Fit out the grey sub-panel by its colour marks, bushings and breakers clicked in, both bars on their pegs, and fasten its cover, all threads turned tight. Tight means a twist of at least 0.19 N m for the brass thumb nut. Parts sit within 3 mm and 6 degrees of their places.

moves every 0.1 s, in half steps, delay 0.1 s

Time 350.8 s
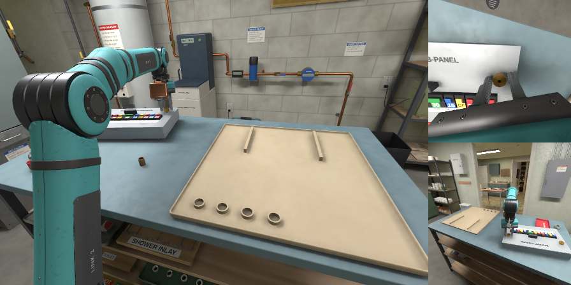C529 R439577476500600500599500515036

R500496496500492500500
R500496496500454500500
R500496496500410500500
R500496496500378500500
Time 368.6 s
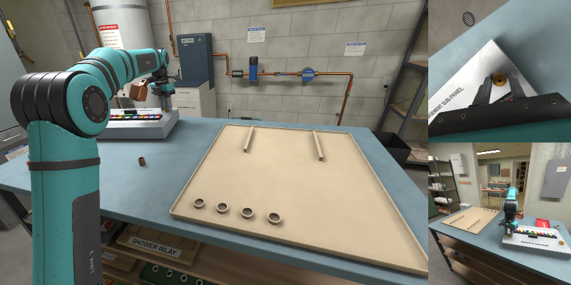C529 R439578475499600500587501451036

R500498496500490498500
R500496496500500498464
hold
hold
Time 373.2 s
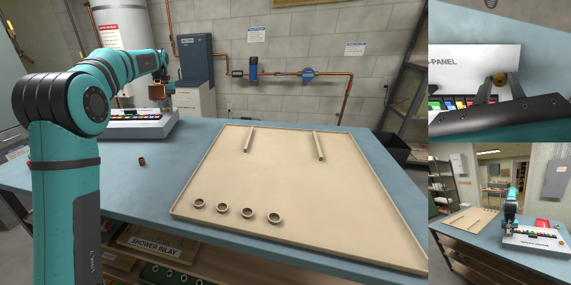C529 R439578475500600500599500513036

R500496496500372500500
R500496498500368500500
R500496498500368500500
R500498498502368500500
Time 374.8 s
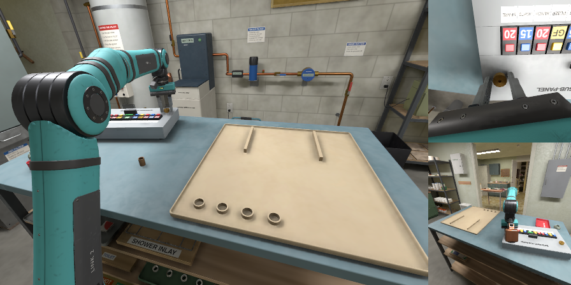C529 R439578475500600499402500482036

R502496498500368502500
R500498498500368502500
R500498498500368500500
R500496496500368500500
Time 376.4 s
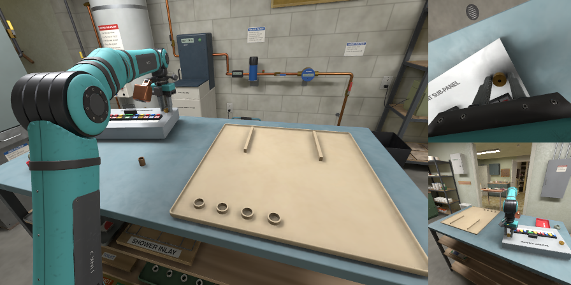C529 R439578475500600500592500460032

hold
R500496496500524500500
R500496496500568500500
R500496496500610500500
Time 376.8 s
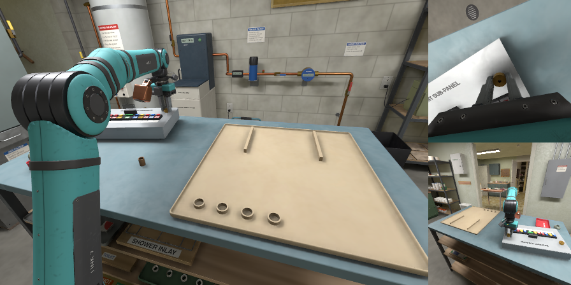C529 R439578475500600500590500457027

R500496496500630500500
R500496496500634500500
R500496496500634500500
R500496496500634500500
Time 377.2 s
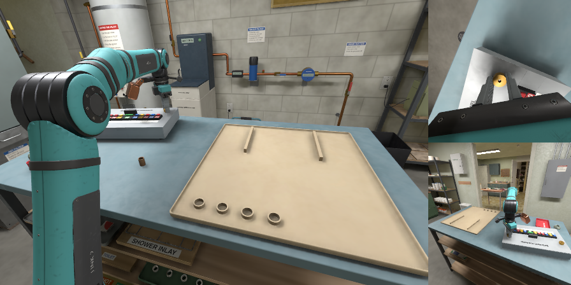C529 R439578475500600500539500408027

R500496496500632500500
R500496498500632500500
R500496498500634500500
R500496498500634500500
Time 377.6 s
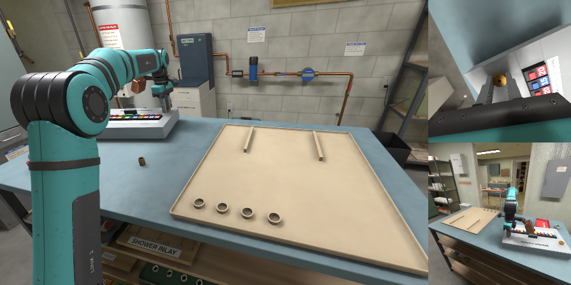C529 R439578475500600500458500409027

R500496498500634500500
R500496498500634500500
R500496498500634500500
R500496498500634500500
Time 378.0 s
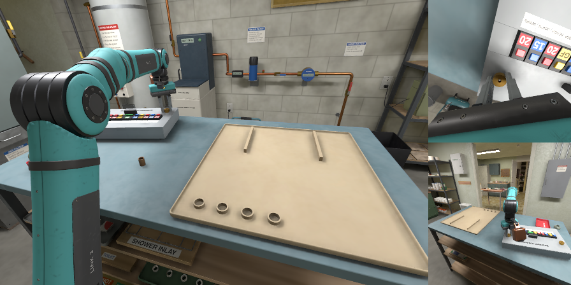C529 R439578475500600500405500470027

R500496498500632500500
R500496498500634500500
R500496498500634500500
R500496498500634500500
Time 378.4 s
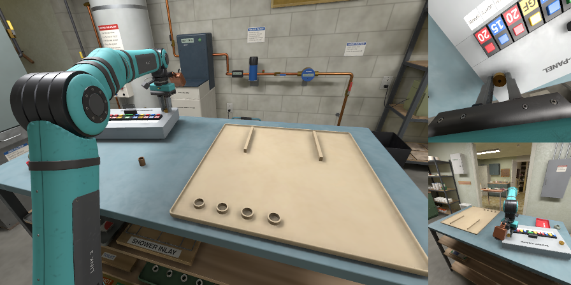C529 R439578475500600500414500550027

R500496498500634500500
R500496498500634500500
R500496498500634500500
R500496498500608500500
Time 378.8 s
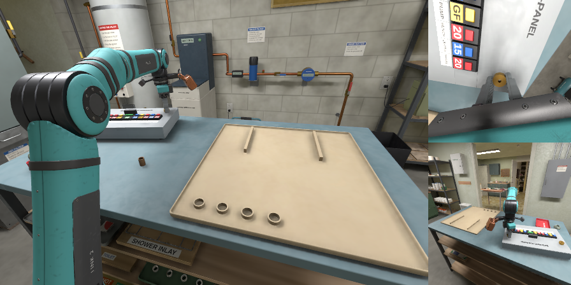C529 R439578475500600500480500598027

R502496496500564500500
R502496496500526500500
hold
R500496498
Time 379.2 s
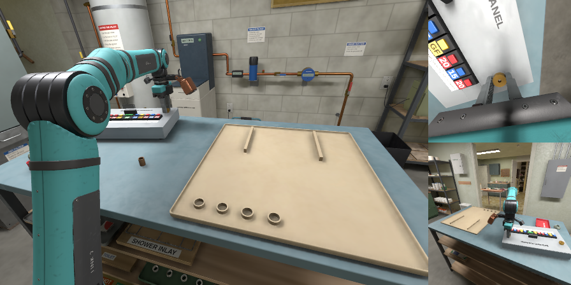C529 R439578475500600500526500597027

hold
R500496498500504500510
hold
hold
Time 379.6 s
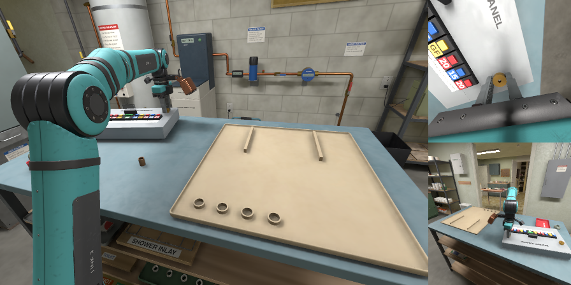C529 R439578475500600500527500596037

hold
R500486498
R500466498
R500436498
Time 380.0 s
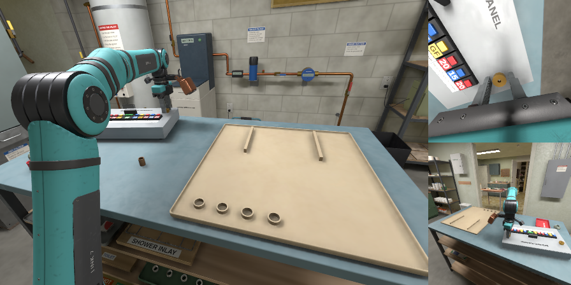C529 R439578475500600500528500596037

R502408496
R502392496
R502392496
R500410496
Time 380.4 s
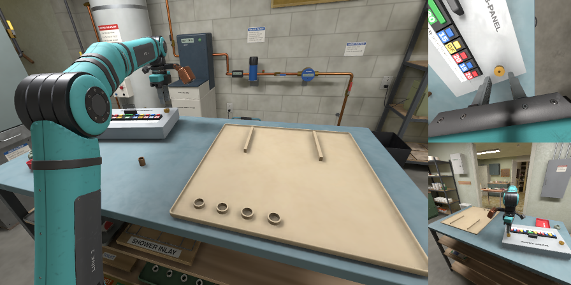C529 R439564475500600500528500596037

R500434498
R500460498
hold
hold
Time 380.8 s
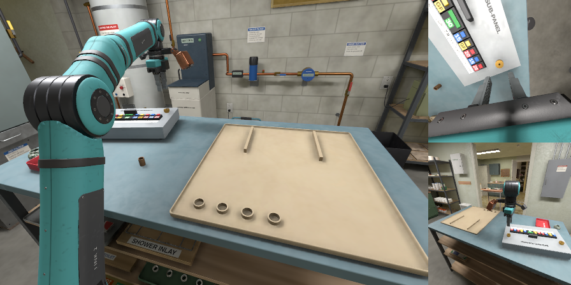C529 R439551475500600500528500596037

R500496496
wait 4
R500494496
hold
hold
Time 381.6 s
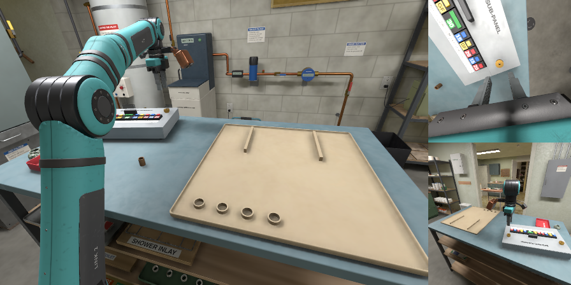C529 R439551475500600500528500596037

hold
hold
hold
hold
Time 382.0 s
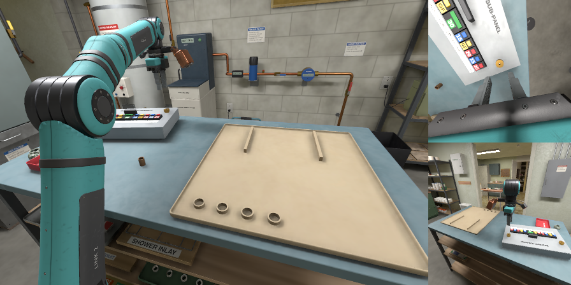C529 R439550475500600500528500596037

hold
hold
hold
hold
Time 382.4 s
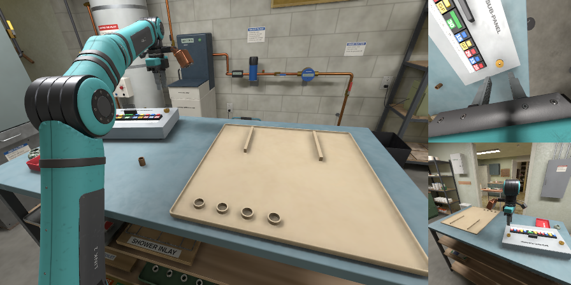C529 R439550475500600500528500596037

done
